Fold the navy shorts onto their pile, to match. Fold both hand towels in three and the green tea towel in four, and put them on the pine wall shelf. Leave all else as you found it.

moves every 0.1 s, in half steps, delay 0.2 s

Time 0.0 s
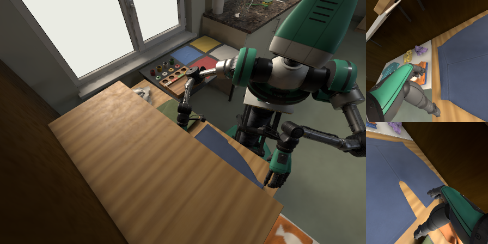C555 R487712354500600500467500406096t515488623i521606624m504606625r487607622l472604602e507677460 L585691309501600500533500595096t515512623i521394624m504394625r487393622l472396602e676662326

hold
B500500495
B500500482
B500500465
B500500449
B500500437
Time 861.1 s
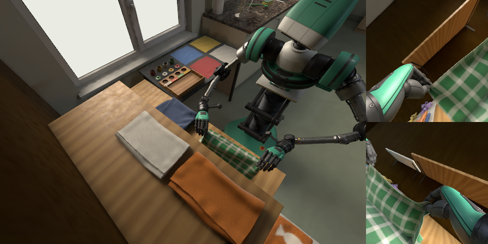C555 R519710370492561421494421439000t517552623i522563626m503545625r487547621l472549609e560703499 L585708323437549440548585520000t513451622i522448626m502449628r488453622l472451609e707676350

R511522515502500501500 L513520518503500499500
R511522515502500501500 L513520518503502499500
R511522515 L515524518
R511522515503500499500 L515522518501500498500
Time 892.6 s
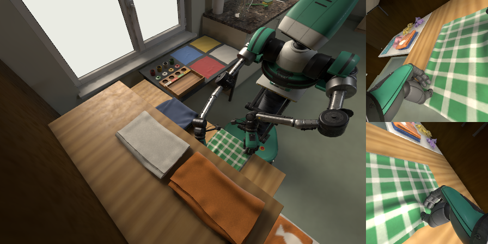C555 R516736348500600497500497400017t516532623i521563625m504564625r487559622l472561609e554679446 L582737358500600497498503600012t516466624i521439626m504439625r488444622l473442610e651657349

R501490503 L502492501
R502480505 L502482501
R502472505 L503472499t499501500
R505472504t500494501i500505500m500505500r500510500l500509500 L503472499t499506500i500495499m500495500r500491500l500493500
R503480503 Lt500508500i500492499m500492500l499488500
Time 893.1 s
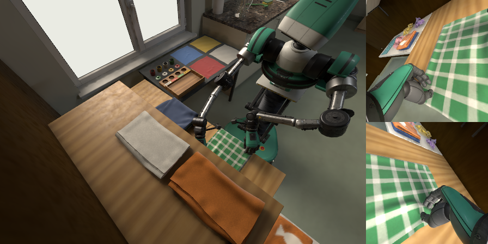C555 R516734349500600497500497400018t515530624i521563625m504564625r487559622l472561609e553680448 L582734358500600497498503600014t515467624i521439626m504439625r488444622l473442610e652655348

R502492501r500509500l500509500 L500494500i500493500r500490500
R500500500500500500500i500502500 Lr500493500l500493500
Rl501502500
hold
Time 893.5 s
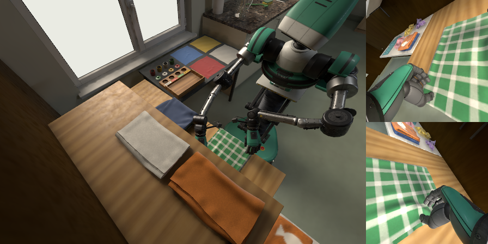C555 R516731349500600497500497400029t515525625i521568625m504569625r487569622l472570609e552680449 L582732358500600497498503600029t515475624i521431625m504431625r488433622l472430610e652654348

R502498501t500498500i500502500m500502500r500502500l500503500 Lt500503500i500497500m500498500r500496500l500497500
R504496506497502501500t500493500i500508500m500508500r500508500l500508500 L502496501496502500500t500508500i500492500m500492500r500491500l500491500
R507492511495504502500t500490500i500510500m500510500r500510500l500510500 L502494501492506504500t500510500i500490500m500490500r500490500l500490500
R511488523490506505500 L504490501489510507500
R519482530485508505500m500504500 L506488500485512507500
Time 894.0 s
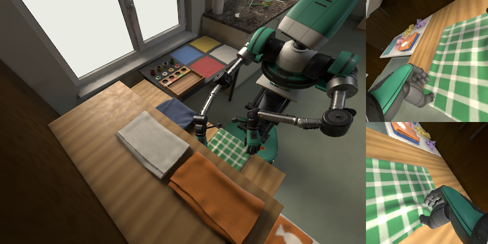C555 R517731350500600496499496400037t515521625i521573625m504573625r487574622l472576609e551682452 L583732358500600495499505600038t515480624i521426625m504426625r488425622l472424610e652654348

R524480539482510504500 L508486501482516508500
R528480540479510505500 L510486502479518511500e508482495
R529482543479510505500 L511486500479520511500
R531482544481512506500 L512486502477520511500
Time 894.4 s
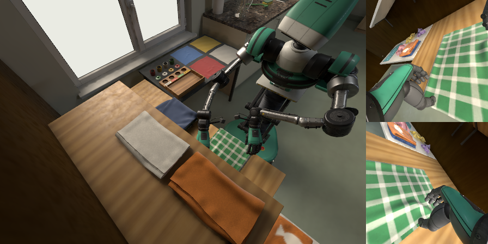C555 R520727355496599485494485401049t515515625i521579625m504579625r487579622l473581609e550691468 L583729357494599485508516598050t515485624i521421625m504421625r488421622l472419610e654652347

R531486544481512506500 L511488504477520511500
R531488542479512505500 L511490504477520511500
R531490542478512507500 L512492502479518511500
R532492540478512507500 L514494503479518511500
